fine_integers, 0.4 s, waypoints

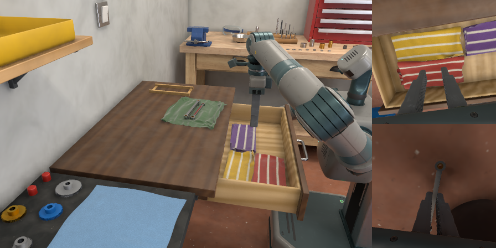R 607 -434 56, 23 -21 -95, 83 55 8, 9. L 427 229 881, -3 2 -100, -1 -100 -2, 30. Base. Camera 461 1190 1333, 19 -88 -45, -98 -21 1
60692,-43444,5577,13593,24924,-1049,947,42743,22944,88136,-31227,123,499,3041,0,0,0

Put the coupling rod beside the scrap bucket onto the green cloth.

52743,-44212,17867,13800,24899,-988,498,42733,22936,88140,-31235,122,494,3041,4,-9,-3
